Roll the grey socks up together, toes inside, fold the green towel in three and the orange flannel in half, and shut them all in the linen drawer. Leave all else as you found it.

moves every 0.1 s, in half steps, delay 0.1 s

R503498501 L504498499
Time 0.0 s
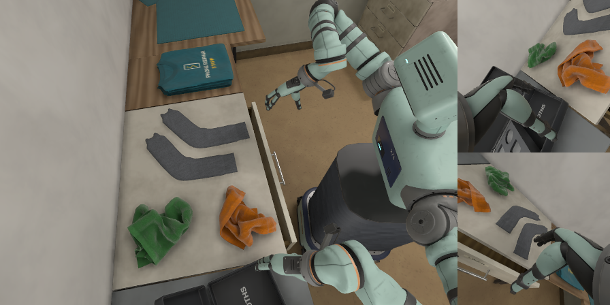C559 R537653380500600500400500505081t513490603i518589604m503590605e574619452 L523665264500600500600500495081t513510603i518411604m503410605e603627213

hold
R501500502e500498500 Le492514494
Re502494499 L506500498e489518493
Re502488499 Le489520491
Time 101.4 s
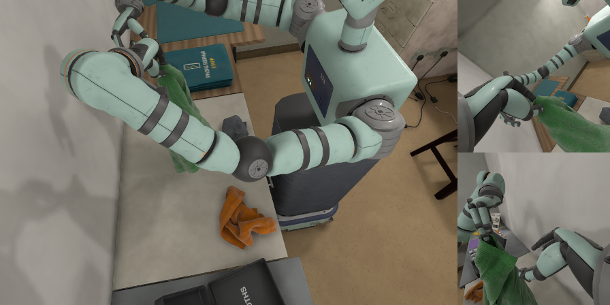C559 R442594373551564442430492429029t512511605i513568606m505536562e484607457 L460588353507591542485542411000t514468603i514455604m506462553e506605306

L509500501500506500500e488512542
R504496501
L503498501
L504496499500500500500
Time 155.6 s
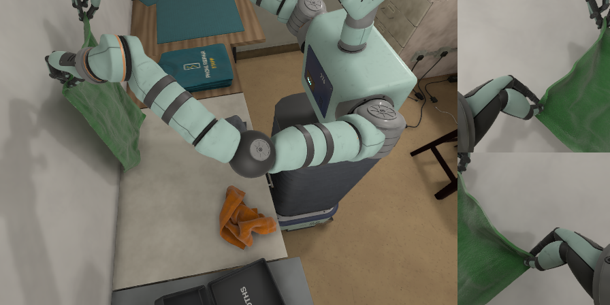C559 R395591412448582476425443466000t513532605i514543605m505537553e492591472 L406591348444582510581557485000t515466603i514452605m505462552e507600306

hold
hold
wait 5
R506500500 L506502498
R509506501 L510506499501500497500
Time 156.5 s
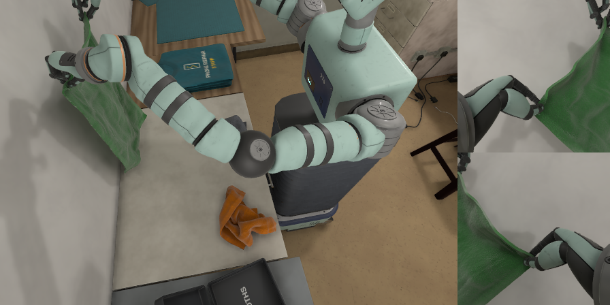C559 R395591412448582476425443465000t513532605i514543605m505537553e492591472 L406591348444582510581557485000t515466603i514452605m505462552e507600306

R513512502501500497500 L515512500
R520516502503500495500 L519516500499500496500
R526518502502500493500 L526518502498500494500
R530516503502500493500e509498516 L531518505499500492500
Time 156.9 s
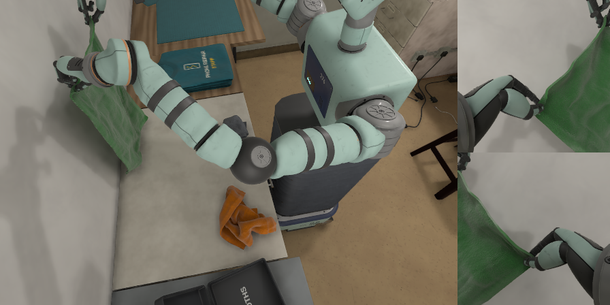C559 R398595413450584477424445465000t513532605i514543605m505537553e493591475 L409595349446583510582555485000t515466603i514452605m505462552e508602303

R535514504504500492500e511492515 L535514506499500492500
R541512504504500492500 L542512506498500492500
R548514506503500491500 L548514506497500490500
R557516507505500488500 L555518508498500488500e513496475
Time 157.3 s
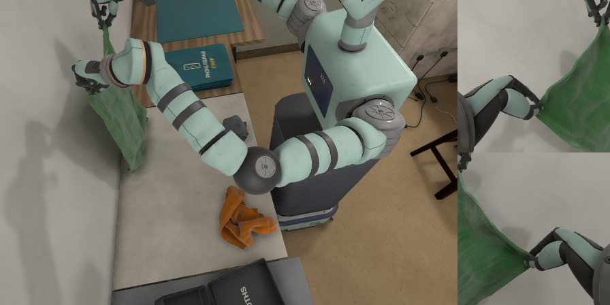C559 R406599414455587479421450464000t513532605i514543605m505537553e497590480 L417599350451587509585550484000t515467603i514452605m505462552e509603299

R566524510508500485500t501517494 L566524510497500484500
R574530510509498482500 L575530512498500480500
R577540511509498482500 L578540513498500480500
R577550511508500481500 L578548513496502480500
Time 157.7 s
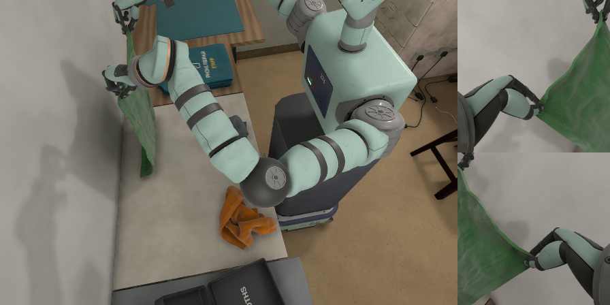C559 R420606417465592484416461461000t513532605i514543605m505537553e502589487 L431606353461592507591539484000t515467603i514452605m505462552e513602292

R574556510508500481500 L573556512495502478500
R572560509508500481500 L571562511497500478500
R570562509508500481500 L569562512498500480500
R570562509508500481500e519502519 L569562512496500480500
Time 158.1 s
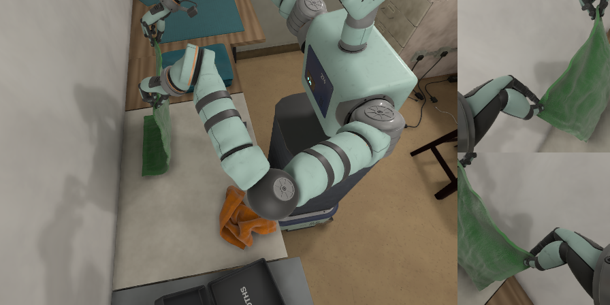C559 R437619419477597490412475460000t513532605i514543605m505537553e508590494 L448619355475597505595525483000t515467603i514453605m505462552e516604287

R568564510508500481500e518500517 L569564512496500480500
R566566510508500481500 L566566510498500480500
R564568509507500483500 L564568509498500480500
R561568508507498483500 L562568510496500480500
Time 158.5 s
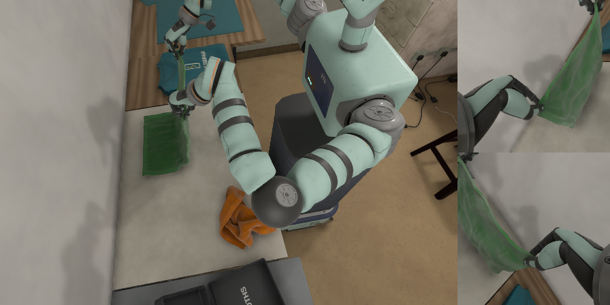C559 R452635422490599496410489459000t513532605i514543605m505537553e513590499 L463635358489599502598511482000t515467604i514453605m505462552e517605284

R561570508507498483500 L560570510496502482500
R559570508507500483500 L560570510496500482500i501511496
R555562508508500485500 L553562508497500484500
R546550506507500487500 L544550507498500488500
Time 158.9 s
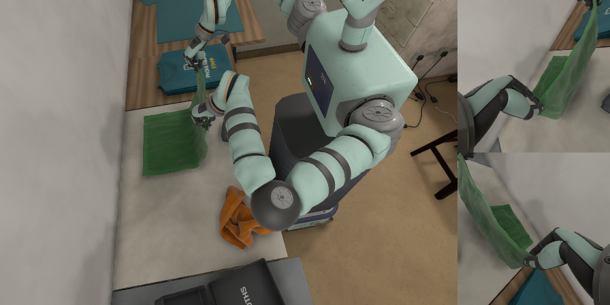C559 R465651424502600501409502458000t513532605i514543605m505537553e514594501 L476651360502600499598498482000t515467604i514453605m505462552e517609284

R532536502504500492500 L533536504499500490500t499489496
R521522502503500495500 L524522503
R513508500 L513510500499500496500
hold
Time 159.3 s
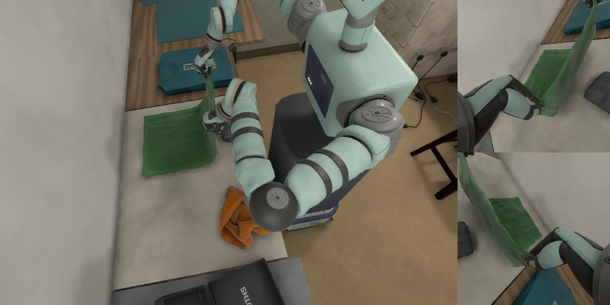C559 R471658425508600504410509458000t513532605i514543605m505537553e514596502 L482659361508600498598492482000t515467604i514453605m505462552e516612284

L502496499
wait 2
R502498499
L500498500
hold
R502496499
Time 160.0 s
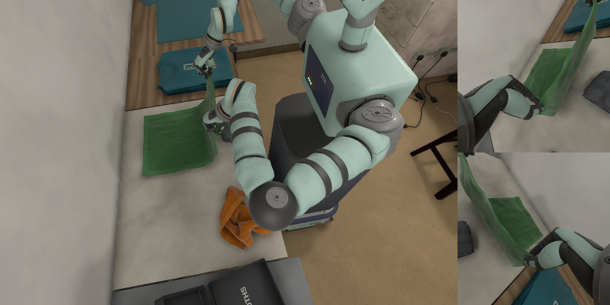C559 R471659425508600504410509458000t513532605i514543605m505537553e514596502 L482659361509600498598491482000t515467604i514453605m505462552e516612284

hold
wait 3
R499506498 L499506498
R497518499500502500500 L497518497500498500500
R493532498500504500500 L493532498502494499500
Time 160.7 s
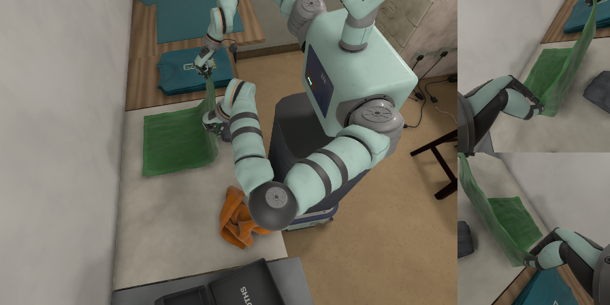C559 R471659425508600504410509458000t513532605i514543605m505537553e514596502 L482659361509600498598491482000t515467604i514453605m505462552e516613284

R488546495500506500500 L489544497501492502500
R479556494500508500500 L479556494501492502500
R470560493499508503500e467528481 L470562493501490504500
R462560493497506505500 L464560493502490506500
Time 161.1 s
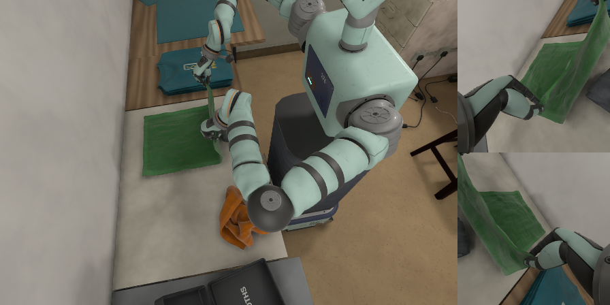C559 R468669425508600503408509462000t513532605i514543605m505537553e509601500 L478670361509600499599491487000t515468604i514453605m505462552e515620285

R457556491498506507500 L458556492500492506500
R457550491499506509500 L455550491501492508500
R457546491499506509500 L457546491501492510500
R460542492497506509500 L460542492501492510500
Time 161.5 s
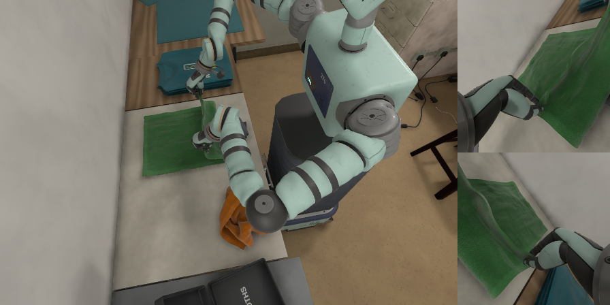C559 R458683423505600502406505467000t513532605i514543605m505537553e502609495 L469683359505600500600495494000t515467604i514453605m505462552e515630287

R462540493497504509500 L462540493501494510500
R462538493497504509500 L464538493499494511500
R464536493497504511500 L466536492499494511500
R471532495497504511500 L470534493501496510500
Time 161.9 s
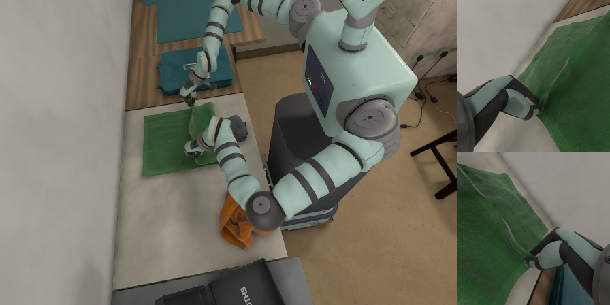C559 R449693421499600499405499470000t513532605i514543605m505537553e498617491 L459693357498600500600502500000t514467604i514453605m505462552e515638290

R475526495499504509500 L473526494501496508500
R482516495 L482518497500498506500
R491510497499502504500 L491510497
R497502499 L497502497501498502500
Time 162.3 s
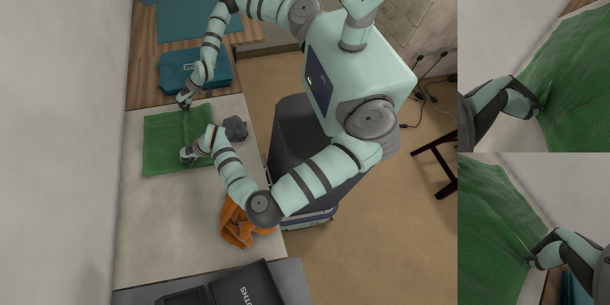C559 R442699420493600498404493472000t513532605i514543605m505537553e496624488 L453699356492600500600508502000t514467604i514453605m505462552e516643292

R500498500 L502498499501498502500
L502498499
hold
hold
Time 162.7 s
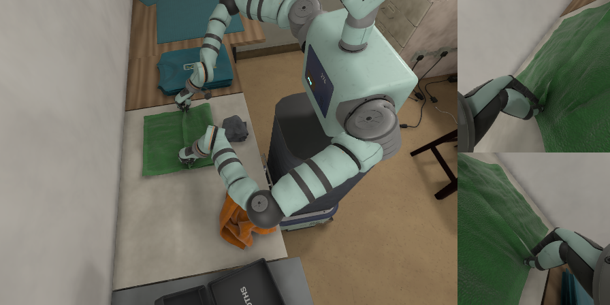C559 R442700420492600498404491473000t513532605i514543605m505537553e496625488 L452700356491600500600509503000t514467604i514453605m505462552e516643293

hold
R500498500
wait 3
Rt501514495i502488495m500500501 Lt500491497i502509497m500500501
R500498500t500503498i500499499m500499504 Lt499500499i500500499m500500503
Rt500491499i499515501m500500505 Lt498511500i499490500m500501505
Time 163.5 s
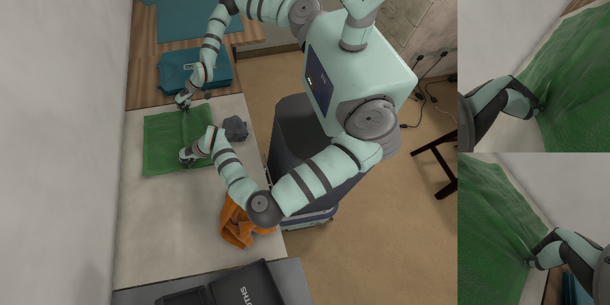C559 R441700420492600498404492473000t513532605i514543605m505537553e496625488 L452700356491600500600509503000t514467604i514453605m505462553e516643293

Rt500487499i499519500m500499507 L500498500t498515501i499487501m500501505
Rt500485500i499518499m500499504 Lt498516501i499487501m500501504
Rt499487500i499509499m500499503 Lt499513501i500493501m500500502
Rt499490500i499502500m500500502 Lt499510500i500498500m500500502
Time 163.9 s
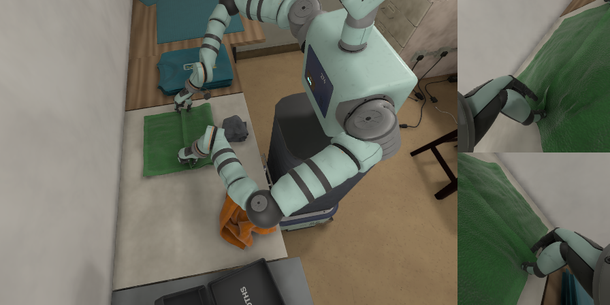C559 R441700420492600498404492473015t513521604i513561605m505536560e496625488 L452700356491600500600509503015t513480604i513440606m505463558e516643293

Ri500499500m500501502 Lm500500504
Rt499495500
Lm500500502
Rt499498500m500500501 Lm500500501
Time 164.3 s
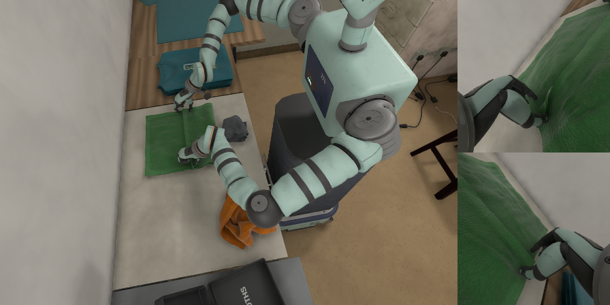C559 R441700420492600498404492473022t513514604i513561605m505537562e496625488 L452700356491600500600509503022t513486604i513440606m505463562e516643293

R501498497t499499500 L501498497t499501501
R499498498t499500500 L499498498
R497496499 L499498498t499500501
Rt499502501 L499498498t499499500
R497498499 L497498499t499498500
R497498499t499503501 L497498499t499497500
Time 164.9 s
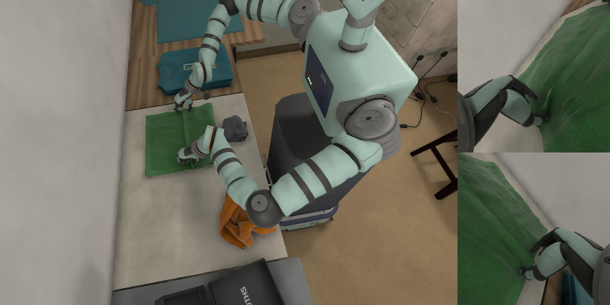C559 R440700420492600498404492473022t513514604i513561605m505536562e496625487 L452700356491600500600509503022t513486605i513440606m505463562e516643293

R497498499t498503500 L497498499
Rt498503500 L497498499t499497500
R499498498t498503499 L497498499
R499498498 L499498498t498497500
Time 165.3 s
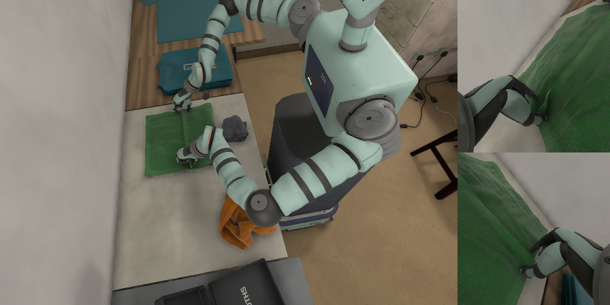C559 R440700420492600498404492473020t513516605i513561605m505536562e496625487 L451700356491600500600509503020t513483605i513440606m505463562e515643293

Rt499503499
R500494500 L501494497
R500486500e497488497 L502488499t499499499
R500474500 L500476500
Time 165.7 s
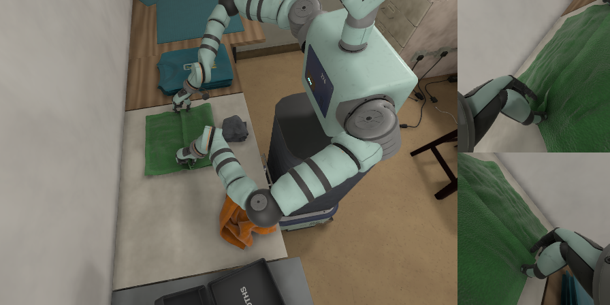C559 R439700420492600498404492473017t512519604i513561605m505536562e495625487 L450700356491600500600509503017t513481605i513440606m505463562e515643293

R501462497t500499500 L499462498
R492454496499498498500t501499500 L494454495503502501500t501501500
R478454497 L481454493506502500500
R458462492501496496500t501498500i500501500 L458462488509504501500t501502501i500499500
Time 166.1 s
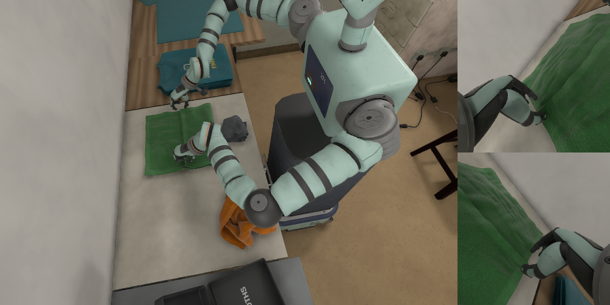C559 R438693420492600498404492473017t512519604i513561605m505536562e495619487 L449693356491600501600509502017t512481604i513440606m505463562e515640292

R438472490504494492500 L438474482513504502500t500502500
R420482488503494491500 L424484478517506501500
R409488485503492491500 L414490475520508502500t500501500e488492521
R412490486504492492500 L415492477520508502500
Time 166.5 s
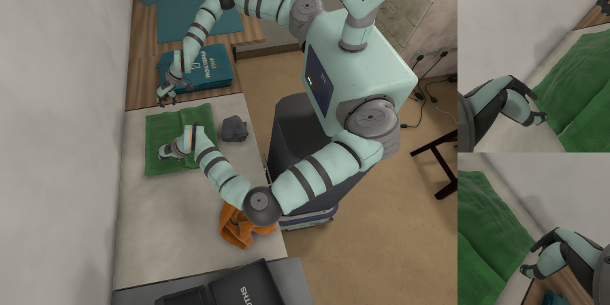C559 R425687418498600499405498469019t513517604i513562605m505536562e491616480 L436687353491599510600509500019t513483604i513439606m505463562e514637293

R423492489504494492500 L426492477518506503500
R443494491503494495500 L443494485515504501500
R463494495501496497500 L461494489511502501500
R480496498 L481496493505502503500
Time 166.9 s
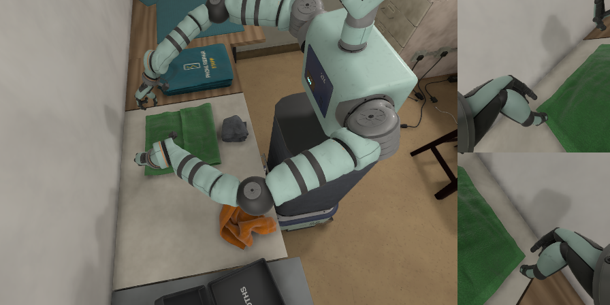C559 R408686415505600501407505463020t513517604i513562605m505536563e485619465 L419686348492597524599509496020t513483605i513439606m505463562e510636299

L495496497
hold
hold
L504498501
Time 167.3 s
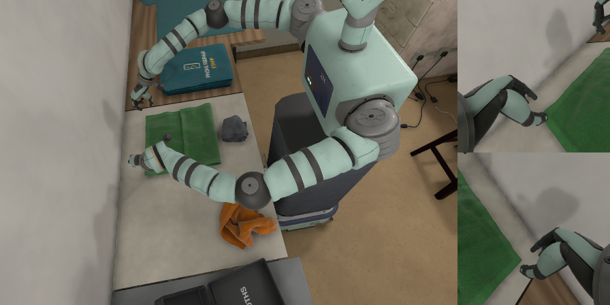C559 R405686415505600502407506463020t513517604i513562605m505536563e484621462 L416686348491596526599510495020t513483605i513439606m505463562e509636302

hold
hold
L506498500
hold
L504496501
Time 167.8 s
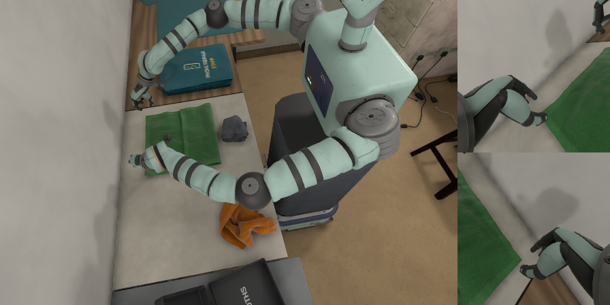C559 R405686415505600502407505463020t513517604i513562605m505536563e484621462 L416686348491596526599510496020t513483605i513439606m505463562e509636302

R504496501
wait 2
R501502497 L502504499
R501512496 L497512499501500497500
R496524495 L493522498501500496500
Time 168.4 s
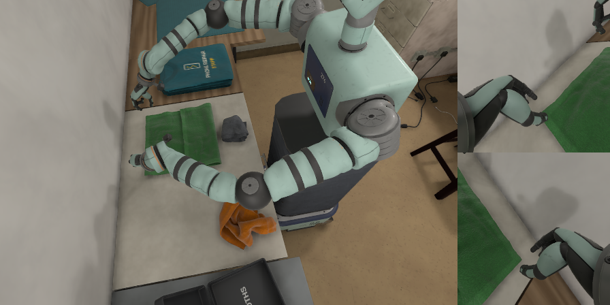C559 R404687415505600502407505463020t513517604i513562605m505536563e484621461 L416687348491596526599510495020t513483605i513439606m505463562e509636302

R494534494 L489532499499500496500
R494540494 L489540499499500496500
R496542493 L491542499499500496500
R499536496 L497536499
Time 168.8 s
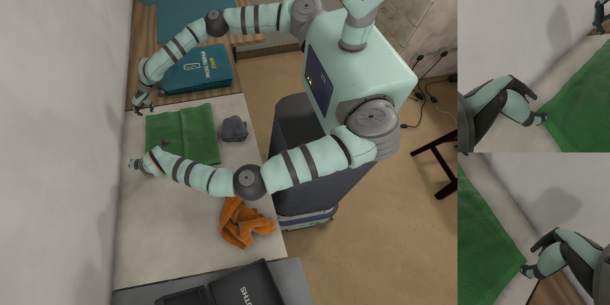C559 R403694413505600502407506463020t513517604i513562605m505536563e484627456 L413694348495596526600507495020t513483605i513439606m505463562e508640310

R501526497 L504526499499500498500
R506516498 L506516498
R506508498 L506508498
R504502499 L506504500
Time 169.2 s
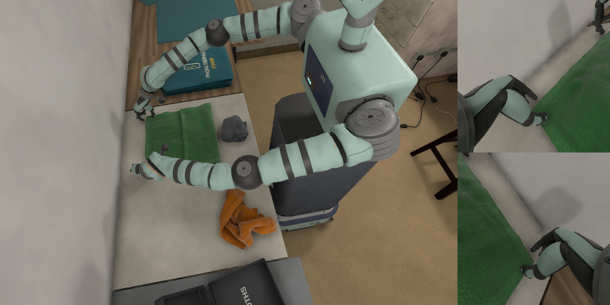C559 R402702413505600502407506463020t513517604i513562605m505536563e484633452 L412701347497596526600505495020t513483605i513439606m505463562e507643317

hold
Rt500500501
L504504501t499500500i500501500
Rt500504500i500496500m500500499
